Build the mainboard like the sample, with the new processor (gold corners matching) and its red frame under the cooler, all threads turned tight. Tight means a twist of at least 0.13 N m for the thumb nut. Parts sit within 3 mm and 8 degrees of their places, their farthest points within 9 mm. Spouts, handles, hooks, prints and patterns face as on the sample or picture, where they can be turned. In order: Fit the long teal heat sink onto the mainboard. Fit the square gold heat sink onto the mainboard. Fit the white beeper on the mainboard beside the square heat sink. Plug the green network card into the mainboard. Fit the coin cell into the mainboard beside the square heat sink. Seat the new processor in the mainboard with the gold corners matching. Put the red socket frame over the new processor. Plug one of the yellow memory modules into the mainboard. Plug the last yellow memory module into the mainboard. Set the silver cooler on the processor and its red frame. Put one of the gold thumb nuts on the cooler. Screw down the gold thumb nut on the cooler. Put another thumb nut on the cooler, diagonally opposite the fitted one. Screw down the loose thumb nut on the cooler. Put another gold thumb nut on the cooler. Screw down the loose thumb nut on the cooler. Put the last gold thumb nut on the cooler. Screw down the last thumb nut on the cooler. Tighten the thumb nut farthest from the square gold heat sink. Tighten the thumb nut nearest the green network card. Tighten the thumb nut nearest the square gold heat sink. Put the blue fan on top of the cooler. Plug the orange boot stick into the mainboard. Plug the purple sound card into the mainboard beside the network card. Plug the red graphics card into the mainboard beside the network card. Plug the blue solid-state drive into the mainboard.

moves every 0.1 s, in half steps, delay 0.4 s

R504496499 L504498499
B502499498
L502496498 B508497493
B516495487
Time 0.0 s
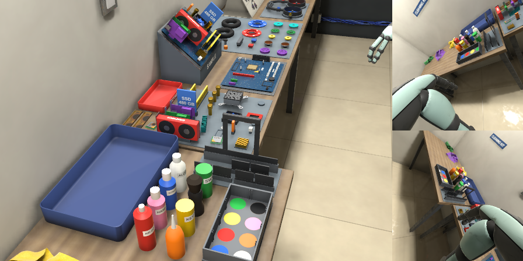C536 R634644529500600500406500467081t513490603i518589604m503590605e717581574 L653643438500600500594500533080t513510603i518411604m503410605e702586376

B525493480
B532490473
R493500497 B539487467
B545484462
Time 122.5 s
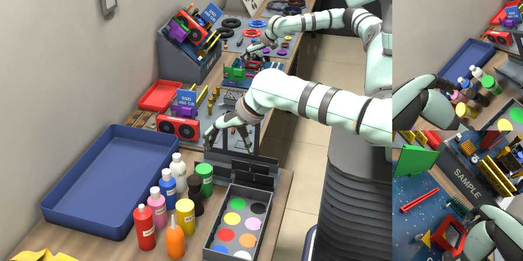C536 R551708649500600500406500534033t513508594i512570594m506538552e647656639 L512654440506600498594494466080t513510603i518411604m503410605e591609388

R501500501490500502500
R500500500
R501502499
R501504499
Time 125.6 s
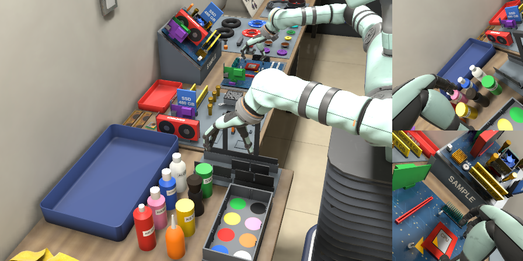C536 R551701649499600494406501534040t513503598i512575599m506536562e647652639 L512654440506600498594494466080t513510603i518411604m503410605e591609388

Rt500494505i502507505m499502518
Rt500490506i504509506m498519536
Rt500489504i505510503m498547538
Rt501493501i504504501m499546525
Rt500496500i502503500m500533509
Rm500517500
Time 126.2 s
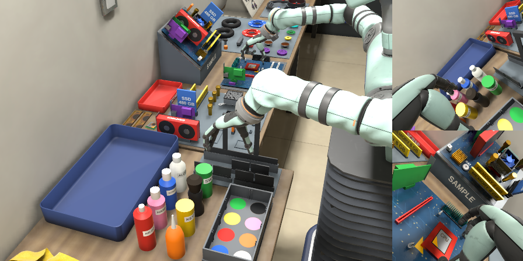C536 R551701649499600494406501534046t513499601i513581602m505536573e647652639 L512654440506600498594494466080t513510603i518411604m503410605e591609388

hold
Rm500505499
R501494499t500502501i500498501m500498500
R501480499t500508501i500492501m500491500
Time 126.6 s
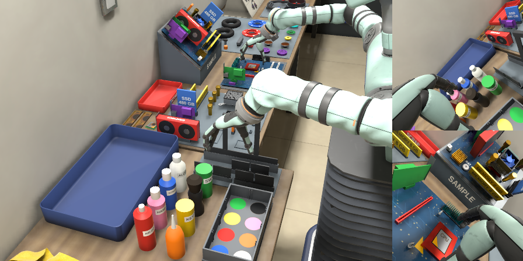C536 R551701649499600494406501534081t513490603i518589604m503583606e647652639 L512654440506600498594494466080t513510603i518411604m503410605e591609388

R500460497t500511501i500488501m500488500
R489442485t500511501i500488500m500489500
R475434470t500509501i500489500m500488500
R459448450501500499500t500506499i500489500m500488500
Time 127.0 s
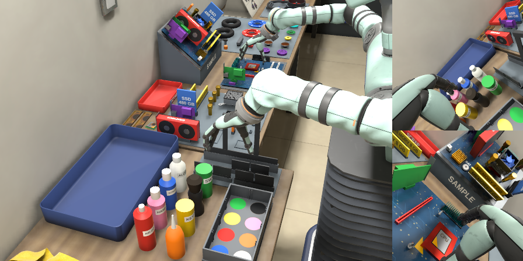C536 R551700649499600494406501534081t513491604i518588605m503588605e647652639 L512654440506600498594494466080t513510603i518411604m503410605e591609388

R443470431t500503498i500488500m500488500
R434484423503500500500t500506499i500489500m500488500
R433492422t500510500i500488500m500488500
R434494423501500501500t500511500i500494500m500494500
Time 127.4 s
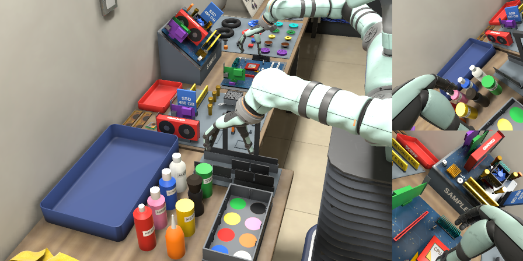C536 R547689644499600494406501535057t513504606i518573606m503573606e644648640 L513654440506600498594494466080t513510603i518411604m503410605e591609388

R436492422501500501500t500511500i500494500m500494500
R436492422503500500500t500511500
R436494422t500502499i500496499m500497499
R434494420501500501500t500506499i500494499m500497499
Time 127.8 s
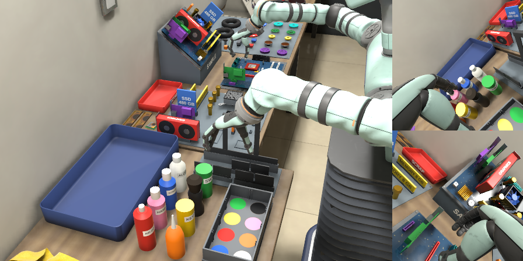C536 R532686628500600495406502535035t513511605i518559606m503558606e628653638 L512654440506600498594494466080t513510603i518411604m503410605e591609388

R434494423503498503500t500504500i500499500m500500499
R434492423504498501500t500504500i500498500m500499500
R436496425t499500500i500503500m500501500
R443512431501500501500t499501500i500502500
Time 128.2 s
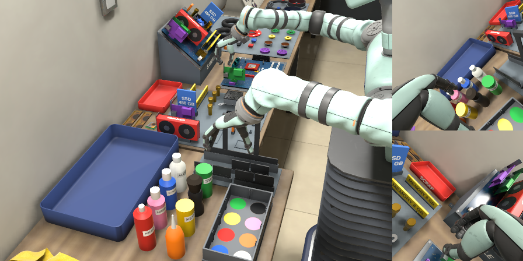C536 R517685611501600497406502535021t513521604i518554605m503554605e610656631 L512654440506600498594494466080t513510603i518411604m503410605e591609388

R452530442
R471544464t500501500
R488552484501500501500
R498542496
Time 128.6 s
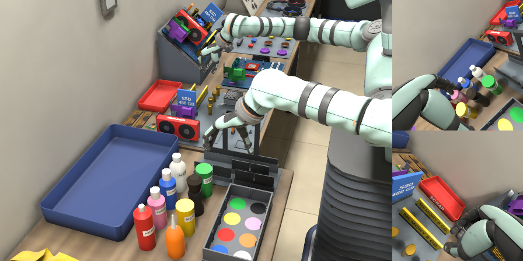C536 R502685594501600499406501534017t513524604i518553605m503553605e592657619 L512654440506600498594494466080t513510603i518411604m503410605e591609388

R503528500
R503512503
R501502501
hold
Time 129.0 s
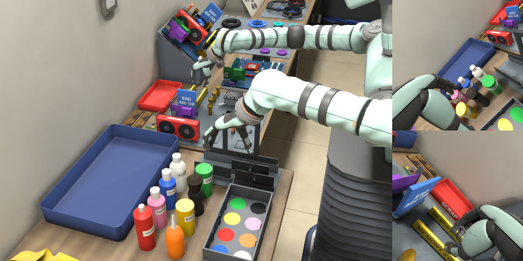C536 R496695587501600500406501534017t513525604i518554605m503554605e585661611 L512655440506600498594494466080t513510603i518411604m503410605e591609388

hold
hold
hold
R506496502
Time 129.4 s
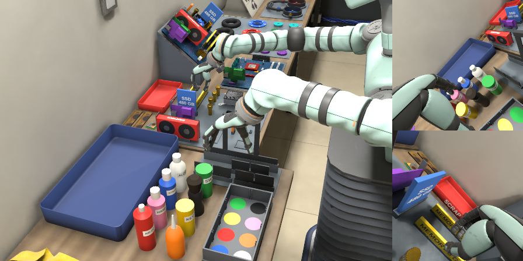C536 R496698587500600500406500534017t513525604i518554605m503554605e586663610 L512654440506600498594494466080t513510603i518411604m503410605e591609388

R504496504
hold
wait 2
R503510500
R503524500
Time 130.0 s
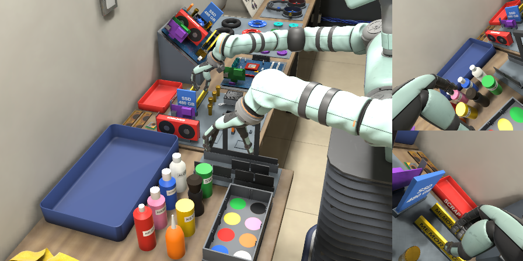C536 R496698587500600500406500534017t513525604i518554605m503554605e586663610 L512654440506600498594494466080t513510603i518411604m503410605e591609388

R504526501499500501500
R503520503t500502500i500498500m500498500
R501510501t500504500i500496500m500496500
R503502500t500504500i500496500
R503500500t500504500i500495500m500496500
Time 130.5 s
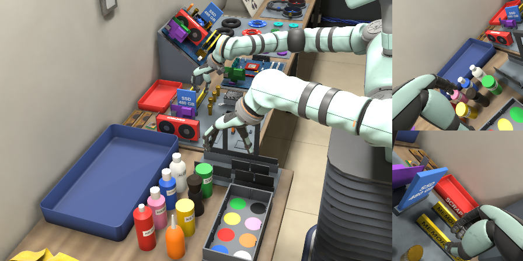C536 R496701587500600500406500534017t513525604i518554605m503554605e586665610 L512654440506600498594494466080t513510603i518411604m503410605e591609388

Rt500504500i500495500m500496500
R503500503t500504500i500495500m500496500
Rt500504500i500495500m500496500
Rt500499500i500499500m500496500
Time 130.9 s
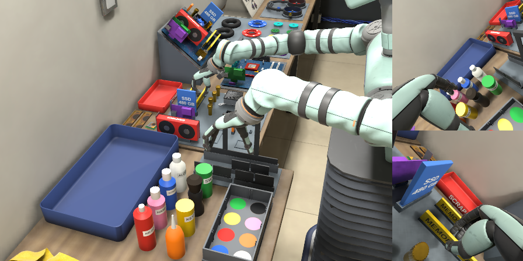C536 R496705587500600500406500534011t513528604i518551605m503551605e587666610 L512654440506600498594494466080t513510603i518411604m503410605e591609388

R503494500t500505498i499496498m500499499
R503478500t501512495i499493496m500498498
R504456501t502518493i499490496m501497498
R509428505t502516494
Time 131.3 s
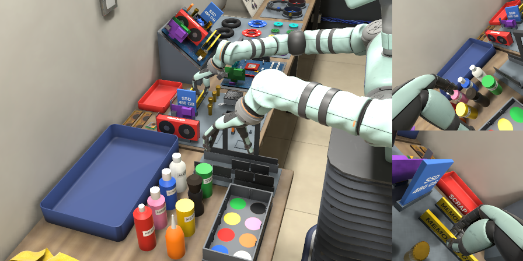C536 R496705587500600500406500534004t513531605i518547606m503547605e587667610 L512654440506600498594494466080t513510603i518411604m503410605e591609388

R516410509
R540420524t502514495m500495498
R563440540497500500500i499489495m500495497
R581468553
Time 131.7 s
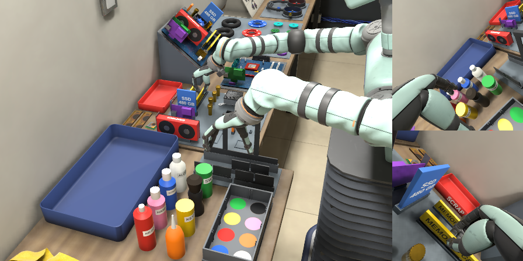C536 R496701587500600500406500534002t513532604i517546605m503547605e586665611 L512655440506600498594494466080t513510603i518411604m503410605e591609388

R590488561497500500500
R593496564497500500500
R595498562496500499500
R596500561496500499500
